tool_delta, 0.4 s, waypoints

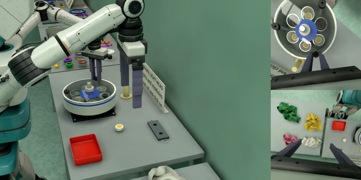R -14 462 855, 0 100 0, -27 0 96, 128. L -202 746 1538, 0 100 0, -89 0 45, 24. Camera 866, 0 47 88, 100 0 0

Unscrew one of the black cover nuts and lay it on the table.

L500501500500500398490
